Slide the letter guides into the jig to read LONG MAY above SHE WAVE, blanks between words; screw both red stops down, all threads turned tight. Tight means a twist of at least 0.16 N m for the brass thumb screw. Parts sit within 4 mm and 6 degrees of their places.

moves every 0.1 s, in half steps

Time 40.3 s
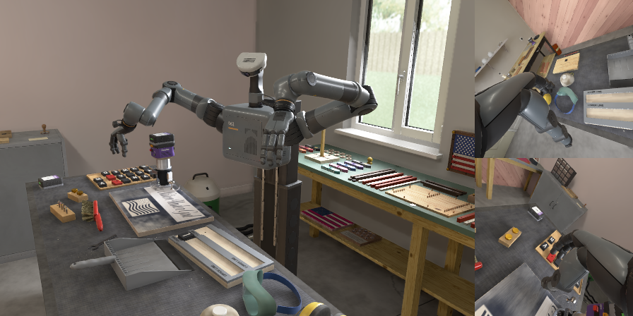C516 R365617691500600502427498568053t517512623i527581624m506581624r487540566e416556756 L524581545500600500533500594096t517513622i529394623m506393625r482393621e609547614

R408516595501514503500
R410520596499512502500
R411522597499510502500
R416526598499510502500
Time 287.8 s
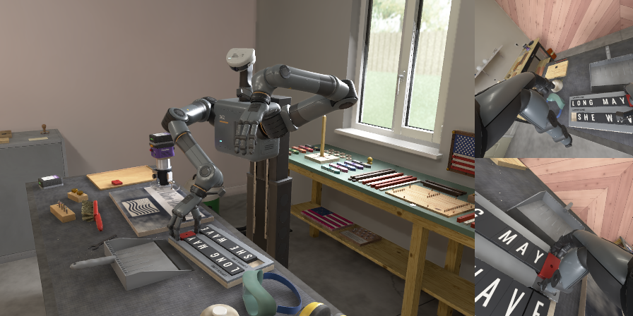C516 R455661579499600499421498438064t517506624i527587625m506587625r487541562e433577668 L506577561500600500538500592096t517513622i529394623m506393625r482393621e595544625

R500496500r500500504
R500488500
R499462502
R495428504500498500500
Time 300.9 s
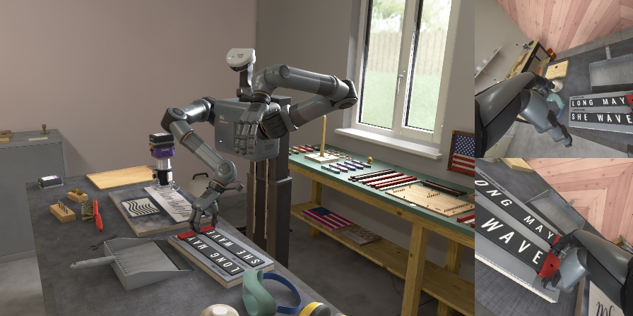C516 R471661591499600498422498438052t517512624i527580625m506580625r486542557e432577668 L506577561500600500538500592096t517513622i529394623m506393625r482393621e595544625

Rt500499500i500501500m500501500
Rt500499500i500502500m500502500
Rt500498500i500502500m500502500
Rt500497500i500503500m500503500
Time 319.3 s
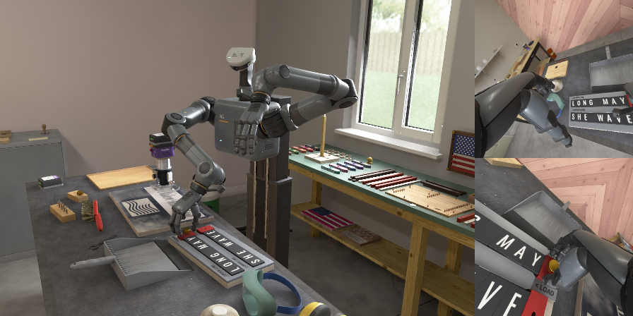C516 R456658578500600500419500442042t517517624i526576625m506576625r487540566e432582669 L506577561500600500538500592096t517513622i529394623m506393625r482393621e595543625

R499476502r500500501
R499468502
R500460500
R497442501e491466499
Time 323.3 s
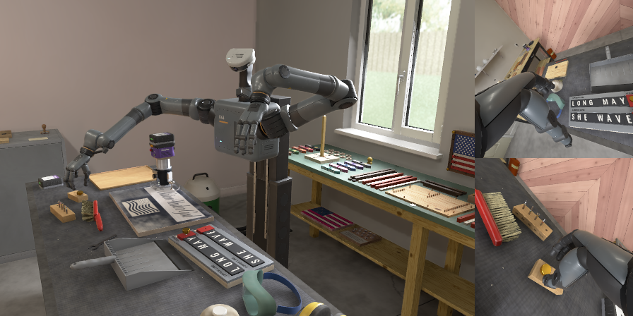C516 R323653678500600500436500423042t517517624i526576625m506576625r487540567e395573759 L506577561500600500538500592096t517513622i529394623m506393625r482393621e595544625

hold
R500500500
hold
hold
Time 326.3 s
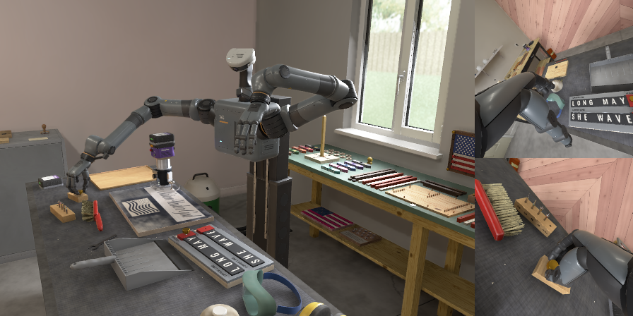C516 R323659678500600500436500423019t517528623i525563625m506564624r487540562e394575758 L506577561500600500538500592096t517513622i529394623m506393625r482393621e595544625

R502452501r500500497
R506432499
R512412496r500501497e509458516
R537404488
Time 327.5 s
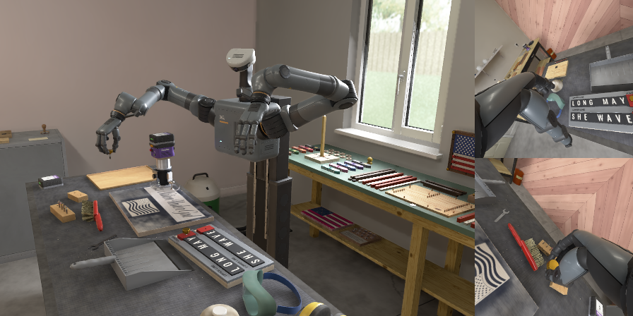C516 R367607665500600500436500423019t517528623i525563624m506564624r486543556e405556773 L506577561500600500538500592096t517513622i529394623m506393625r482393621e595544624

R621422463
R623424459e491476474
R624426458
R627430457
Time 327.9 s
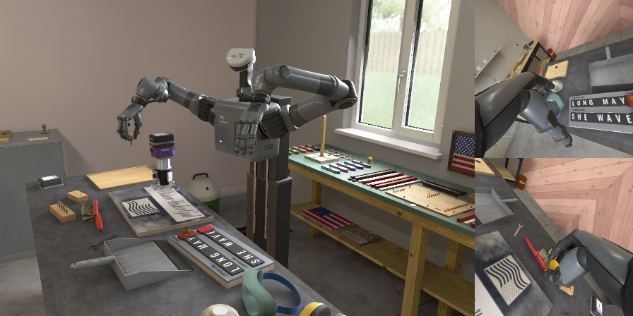C516 R393591657500600500436500423019t517528623i525563624m506564624r486543556e403551768 L506577561500600500538500592096t517513622i529394623m506393625r482393621e595544624

R628434455
R629440454e482462416
R629446451
R632456446
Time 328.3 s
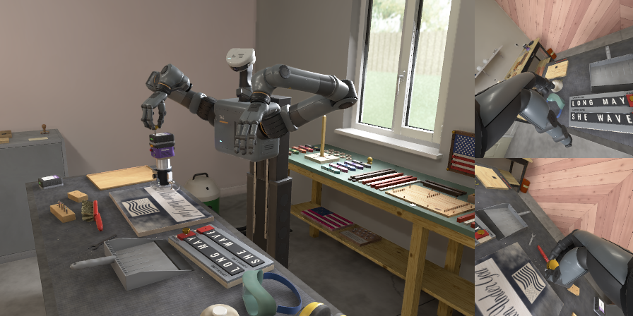C516 R421578648500600501436500423019t517528623i525563624m506564624r486543556e399544750 L506577561500600500538500592096t517513622i529394623m506393625r482393621e595544624

R634466443
R634484440500502500500e523452371
R631506436e537456368
R624534433498504499500e546470370
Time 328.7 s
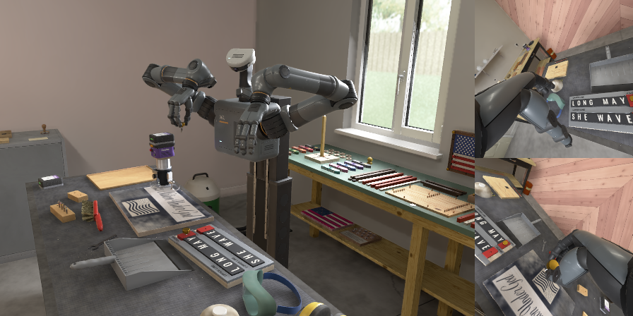C516 R449574635500600501435501424019t517528623i525563624m506564624r486543556e404534722 L506577561500600500538500592096t517513622i529394623m506393625r482393621e595544624

R611560430498504499500e551486373
R594584431498506499500e554504380
R580602433498506499500e554520390
R565616435498504499500e552536400
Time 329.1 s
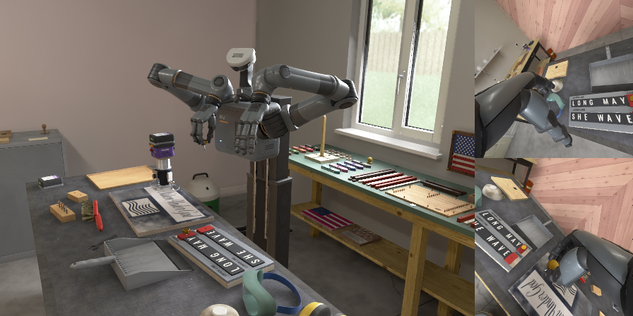C516 R470591621500600501432500427019t517528623i525563624m506564624r486543556e416534696 L506577561500600500538500592096t517513622i529394623m506393625r482393621e595543625

R554622437498502499500e549546412
R544626438e545556422
R535630437498494499500e541564431
R524632432499482497500e531566446
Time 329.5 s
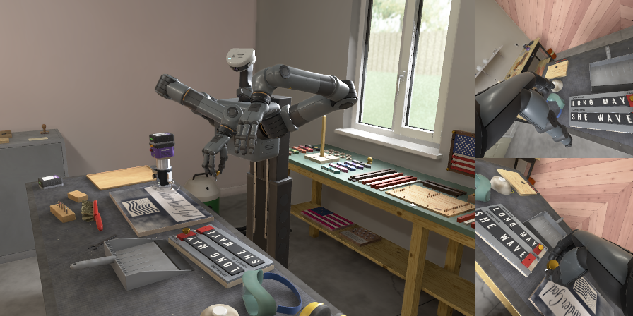C516 R481617607499600501432500427019t517528623i525563624m506564624r486543556e427545678 L506577561500600500538500592096t517513622i529394623m506393625r482393621e595544625

R510628430499466497500
R481610435498438499500
R454590446498418499500e447552518
R441568466497420498500e441534531
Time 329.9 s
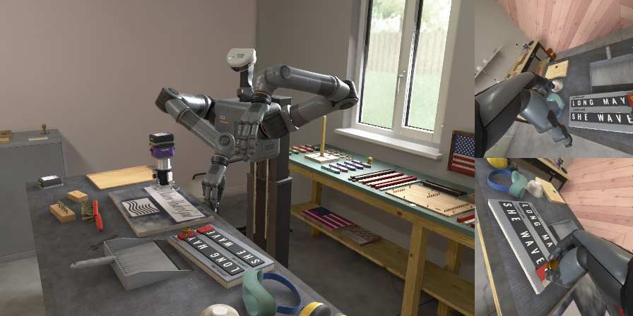C516 R479641593499600502466502406019t517528623i525563624m506564624r486543556e425558675 L507577561500600500538500592096t517513622i529394623m506393625r482393621e595544625

R446548483497438498500e447526532
R466534494498462499500e468522519
R484524499500482500500
R496512499500494500500
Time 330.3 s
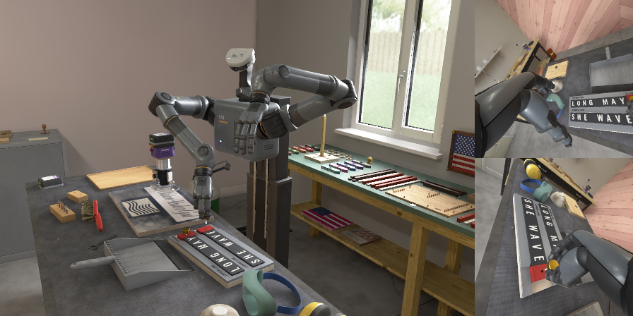C516 R472649591500600501497501400019t517528623i525563624m506564624r486543556e418562678 L506577561500600500538500592096t517513622i529394623m506393625r482393621e595544625

hold
R497500501
hold
hold
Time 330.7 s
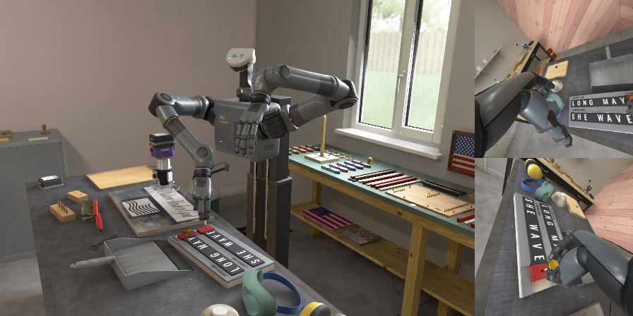C516 R471650591500600501497501400019t517528623i525563624m506564624r486543556e418562678 L506577561500600500538500592096t517513622i529394623m506393625r482393621e595544625

hold
hold
R502508501
R502514504
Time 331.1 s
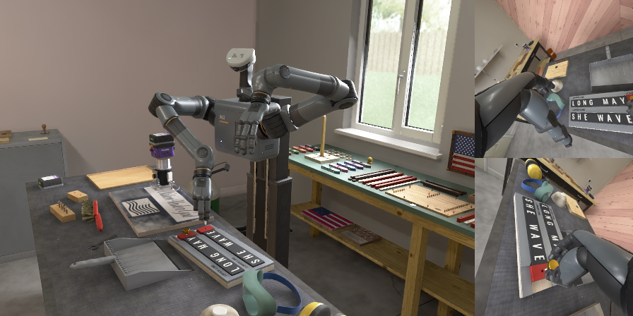C516 R472650591500600501497501400019t517528623i525563624m506564624r486543556e418563678 L506577561500600500538500592096t517513622i529394623m506393625r482393621e595544625

R501514503
R500510500
R500508500
R502506501
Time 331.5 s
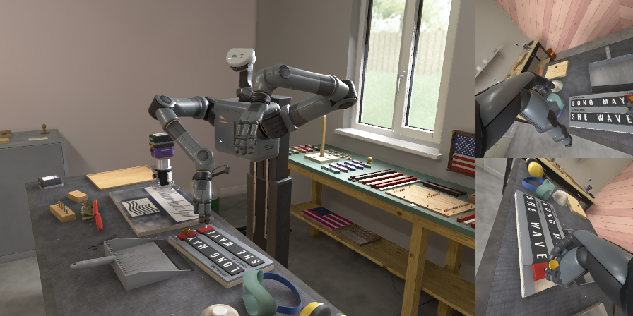C516 R472653591500600501497501400019t517528623i525563624m506564624r486543556e418565678 L506577561500600500538500592096t517513622i529394623m506393625r482393621e595544625

R500504500
R499504502
hold
hold
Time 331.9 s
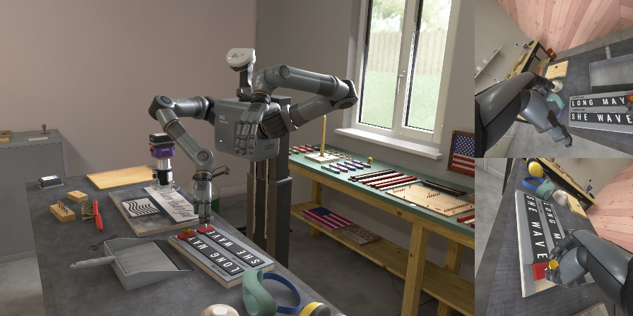C516 R472653592500600501497501400018t517528623i525563624m506564624r486543556e418566678 L506577561500600500538500592096t517513622i529394623m506393625r482393621e595544625

hold
R500494500
R500484500
R500482500
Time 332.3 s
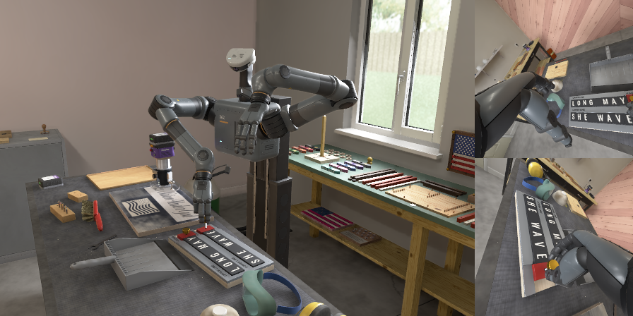C516 R472652591500600501497501400019t517528623i525563624m506564624r486543556e418565678 L506577561500600500538500592096t517513622i529394623m506393625r482393621e595544625

R499488502
hold
R500498500
hold
Rt502511497m500494497
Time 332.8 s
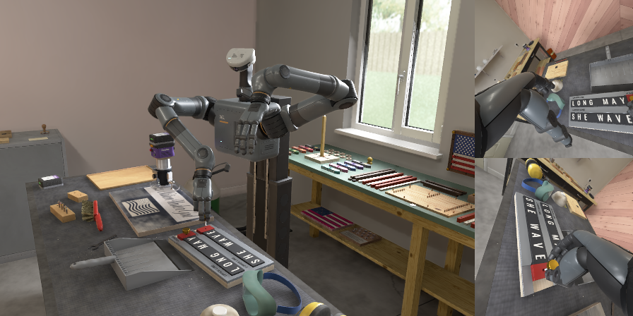C516 R472651592500600501497501400019t517528623i525563624m506564624r486543556e418564679 L506577561500600500538500592096t517513622i529394623m506393625r482393621e595544625

hold
hold
hold
R501506498
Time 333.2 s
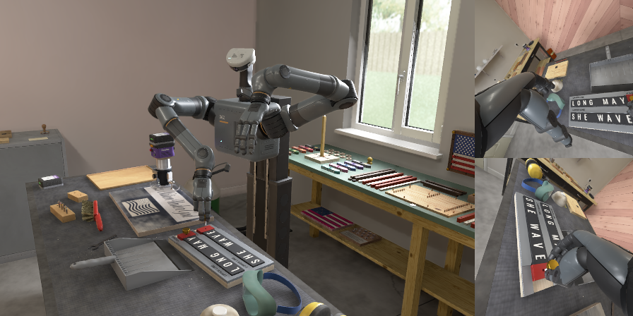C516 R472651592500600501497501400018t518528623i525563624m506563624r486543556e418564678 L506577561500600500538500592096t517513622i529394623m506393625r482393621e595544625

R501510498
R501510498
R500508500
R500508500
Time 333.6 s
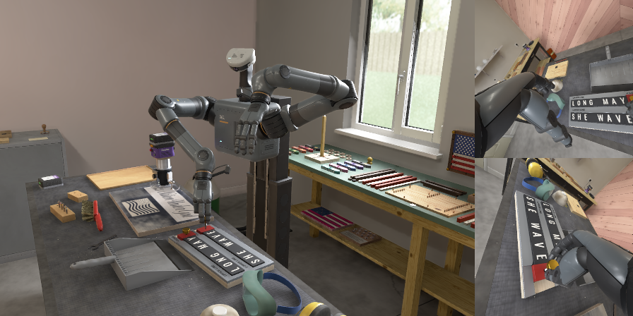C516 R472653591500600501497501400018t518528623i525563624m506563624r486543556e418565678 L506577561500600500538500592096t517513622i529394623m506393625r482393621e595544625

R500506500
R500506500
hold
R499502502
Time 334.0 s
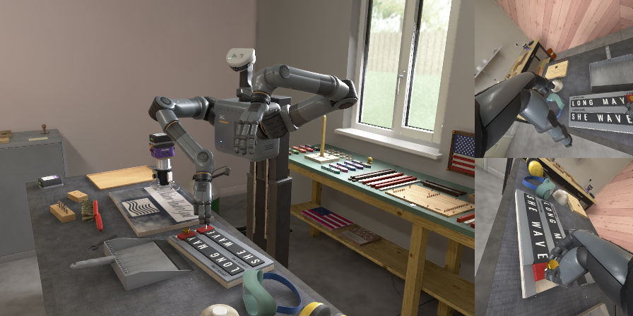C516 R472654591500600501497501400018t518528623i525563624m506563624r486543556e418566678 L506577561500600500538500592096t517513622i529394623m506393625r482393621e595544625

hold
hold
hold
R500506500e504496498
R500512500t500511497m500495498
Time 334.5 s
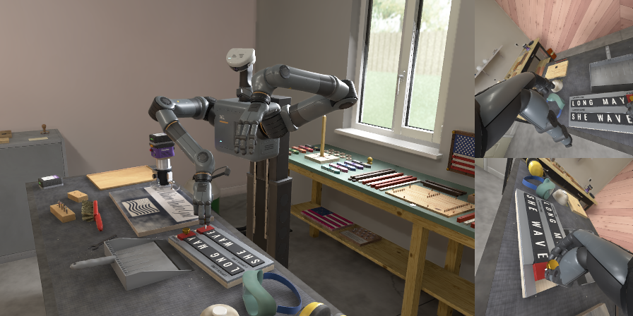C516 R472655591500600501497501400018t518528623i525563624m506563624r486543556e418566678 L506577561500600500538500592096t517513622i529394623m506393625r482393621e595544625

R500514500
R500514500
R500510500
R499508502
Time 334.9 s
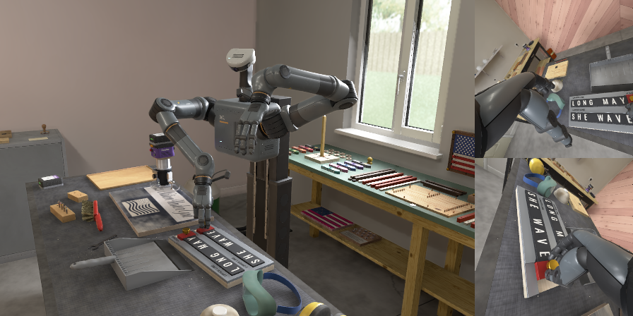C516 R472658591500600501497501400018t517528623i525562624m506564624r486543556e419568677 L506577561500600500538500592096t517513622i529394623m506393625r482393621e595544624

hold
R500502500
hold
hold
R500500500500518500500
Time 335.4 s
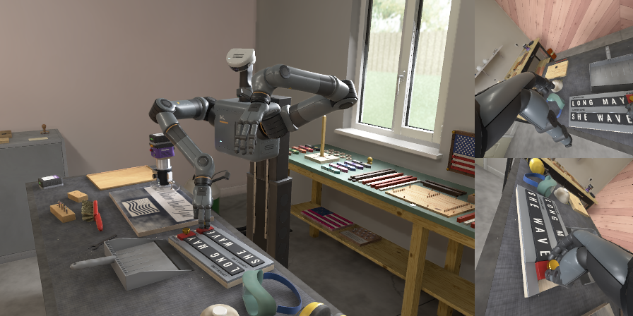C516 R472658591500600501497501400018t517528623i525562624m506564624r486543556e419569677 L506577561500600500538500592096t517513622i529394623m506393625r482393621e595544624

R500500500500540500500t501507498i500497499m500497499
R498502499500558500500
R498502499500568500500e533514476
R500500500500572500500t501508498
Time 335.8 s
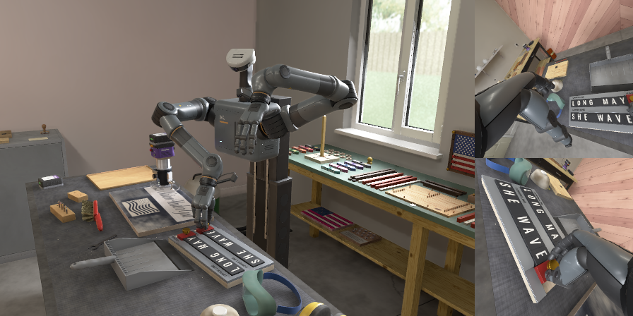C516 R472658591501600501459501409019t517528623i525563624m506564624r486543556e423572674 L506577561500600500538500593096t517513622i529394623m506393625r482393621e595544624

R500500500500570500500t501510498i500495499m500496499
R500502500500558500500t501511498m500495499
R500500500499546502500i500494499e538510479
R499500502501526503500m500494498
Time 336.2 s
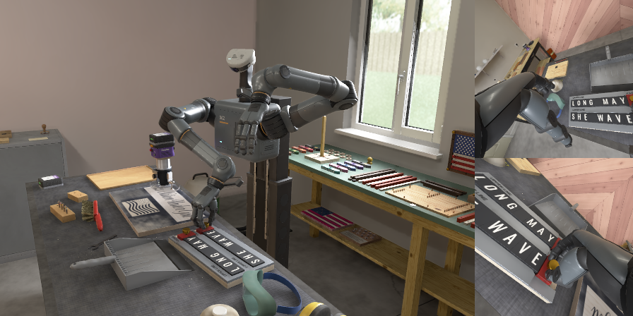C516 R471658591501600500424501435019t517528623i525563625m506564624r486543556e431576669 L506577561500600500538500592096t517513622i529394623m506393625r482393621e595544624

hold
Rt501507499i500496499m500496499
Rt501508498i500495499m500496498
Rt501507498i500496499m500496499
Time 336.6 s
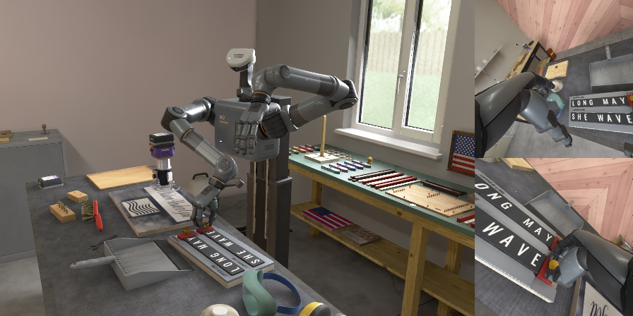C516 R471658591500600500422500438019t517528623i525563625m506564624r486543556e432576668 L506577561500600500538500592096t517513622i529394623m506393625r482393621e595544625

Rt500503499i500499499m500499499
R500502500t500499500i500501500m500501500
Rt500499500i500501500m500501500
Rt500498500i500502500m500502500
Rt500498500i500503500m500503500
Rt500494500i501507500m500506500r500499502
Rt500491500i501511500m500509500r500499505
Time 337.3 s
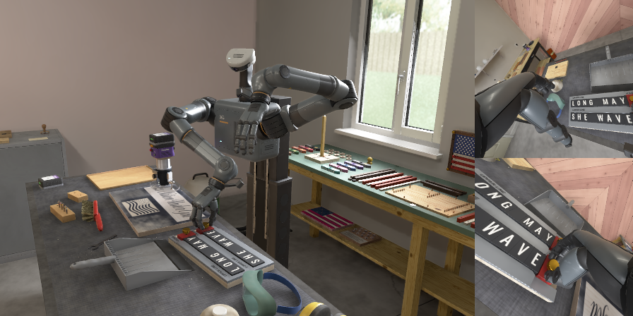C516 R471658591500600501422500438027t517524623i525568625m506569624r486543557e432576668 L506577561500600500538500592096t517513622i529394623m506393625r482393621e595544624

Rt500493500r500499505
Ri500504500r500499505
Ri500501500r500499505
Rr500499504
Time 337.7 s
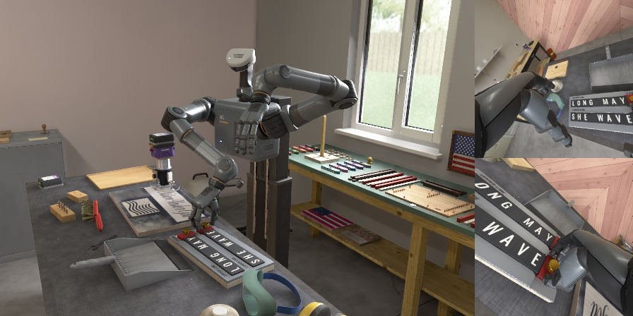C516 R471658591500600501422500438041t517518623i526576625m506575624r487541563e432576668 L506577561500600500538500592096t517513622i529394623m506393625r482393621e595544624

R500498500r500499503
R500488500
R499476502
R499468502
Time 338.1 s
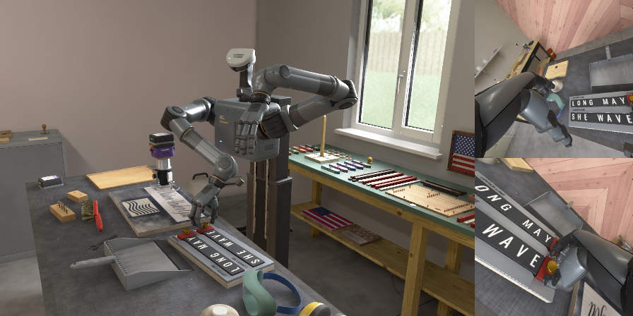C516 R471656591500600500422500438042t517517623i526576625m506576624r487540566e432575669 L506577561500600500538500592096t517513622i529394623m506393625r482393621e595544624

R502460501
R500438500501498498500
R499416502500492500500e482454512
R497416505500476500500e472448520
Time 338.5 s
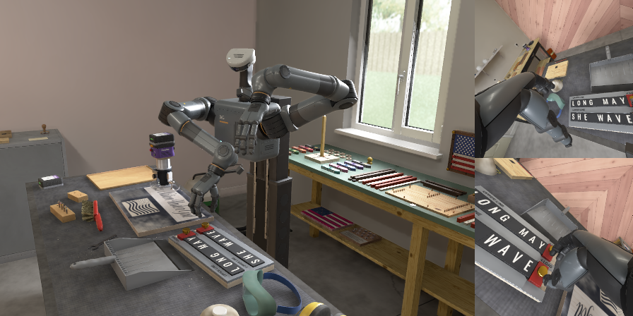C516 R471643591500600501423500436042t517517623i526576625m506576624r487540566e429568670 L506577561500600500538500592096t517513622i529394623m506393625r482393621e595544625

R497426508500464500500
R497448508500460500500
R497468508500464500500
R498488503501476498500
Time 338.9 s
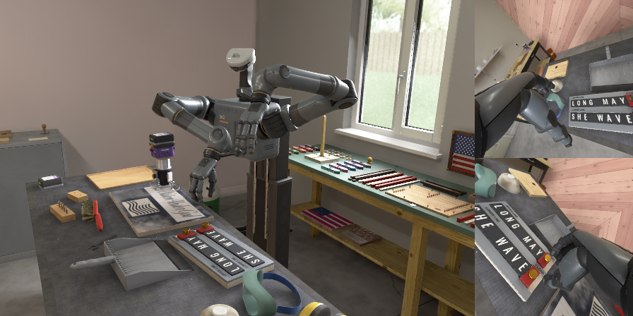C516 R471631592500600500443500418042t517517623i526576625m506576624r487540566e421561676 L506577561500600500538500592096t517513622i529394623m506393625r482393621e595544625

R499498502501488498500
hold
R500500500
hold
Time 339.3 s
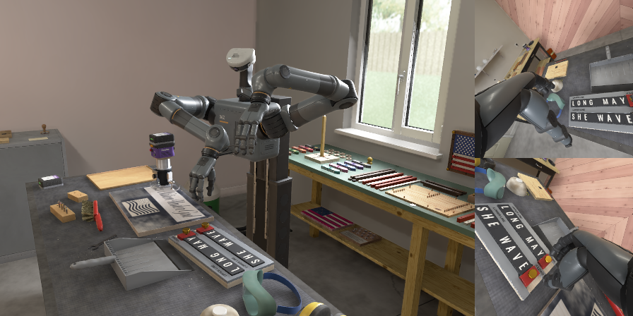C516 R470631592500600501448501415042t517517623i526576625m506576624r487540566e420561677 L506577561500600500538500592096t517513622i529394623m506393625r482393621e595544625

hold
B496500500
B485500500
B475500499
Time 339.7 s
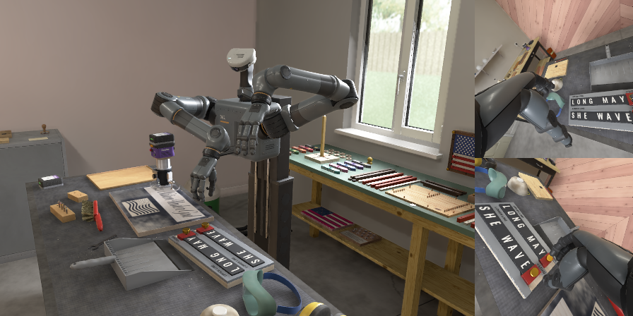C516 R473632594501600501448501415042t517517623i526576625m506576624r487540566e422561679 L508578563501600500538499593096t517513622i529394623m506393625r482393621e597544626

B474500498
R509494508 B484500498
B495500501
B501500507
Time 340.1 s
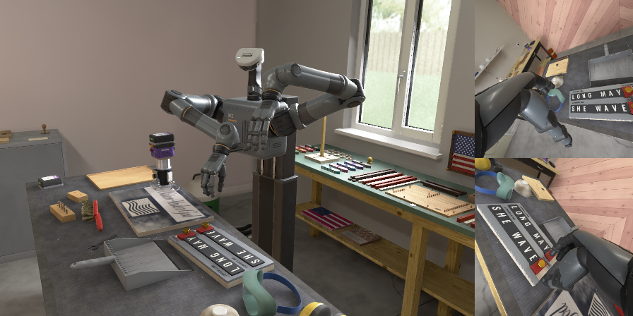C516 R479630600500600500448500415042t517517623i526576625m506576624r487540566e427561684 L515577569500600499538501593096t517513622i529394623m506393625r482393621e602543631

B502500516
B501500526
L513496506 B500500534
R514494507 B499500540
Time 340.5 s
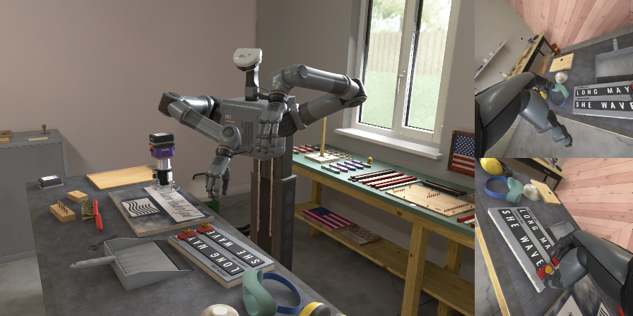C516 R487631596501600501455501411042t517517623i526576625m506576624r487540566e429561678 L525577567500600500531500595096t517513622i529394623m506393625r482393621e607544636

B499500545
B500500549
L495502497 B501500554
B501500559
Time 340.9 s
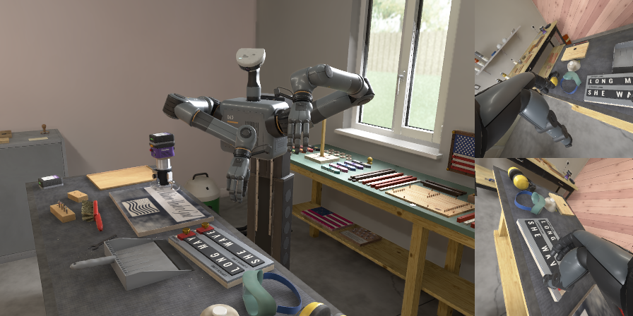C516 R505631591500600501469501405042t517517623i526576625m506576624r487540566e436561664 L547578569500600500516500599096t517513622i529394623m506393625r482393621e618543649

L503498502 B500500566
B500500571
B500500575
B500500578
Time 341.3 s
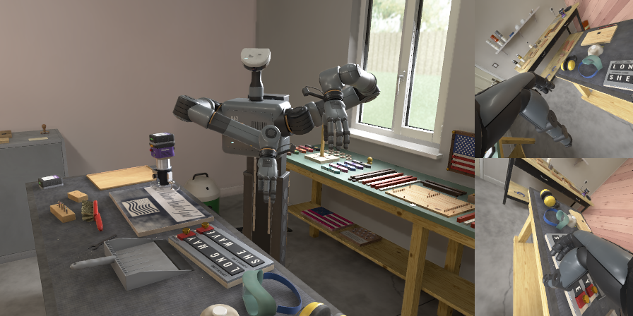C516 R533631591500600501489501401042t517517623i526576625m506576624r487540566e448561647 L578577578500600500495500600096t517513622i529394623m506393625r482393621e629543670

R498500499 L498500499 B500500580
B500500582
B500500585
B500500586
